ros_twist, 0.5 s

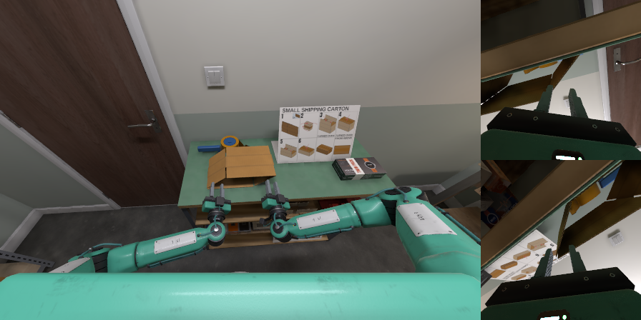R 543 -144 66, 100 5 0, -5 90 44, 33. L 530 105 68, 100 8 0, -7 90 43, 33. Base. Head 0 48. Camera 132 -1 691, 67 0 -74, 0 -100 0

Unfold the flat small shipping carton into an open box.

right_twist: {linear: {x: 0.130, y: 0.012, z: -0.013}, angular: {x: 0.00, y: 0.00, z: -0.02}}
right_gripper: {position: 0.033}
left_twist: {linear: {x: 0.131, y: 0.012, z: -0.014}, angular: {x: 0.00, y: 0.00, z: 0.00}}
left_gripper: {position: 0.033}
cmd_vel: {linear: {x: 0.000, y: 0.000}, angular: {z: 0.000}}
head: {pan: 0.00, tilt: 0.00}
